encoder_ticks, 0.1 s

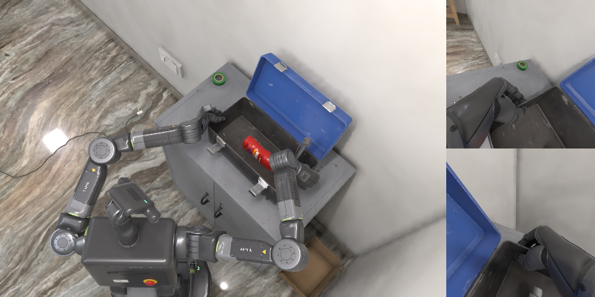R joints 42 120 -22 109 -101 97 -35, 344 -634 106, 46 -22 -86, -65 -75 -15, 0, tips 16 44 123, 22 58 125, 4 58 125, -12 57 121, -27 54 109. L joints 123 -17 -89 63 68 -66 139, 565 -300 121, 20 -76 -62, -86 -44 25, 0, tips 15 -40 123, 21 -55 125, 5 -55 125, -13 -52 121, -28 -52 110. Torso joints 155. Camera -178 -299 1465, 41 -1 -91, 1 -100 1
2524,3408,1801,3283,896,3149,1655,0,16,44,123,22,58,125,4,58,125,-12,57,121,-27,54,109,3445,1856,1031,2762,2818,1296,3626,0,15,-40,123,21,-55,125,5,-55,125,-13,-52,121,-28,-52,110,155

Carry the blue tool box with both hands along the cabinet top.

2508,3407,1826,3285,896,3157,1669,0,20,72,107,20,41,117,5,49,120,-12,53,120,-27,53,109,3440,1870,1036,2768,2818,1308,3619,0,18,-70,108,19,-36,116,5,-46,120,-12,-47,119,-28,-52,110,155
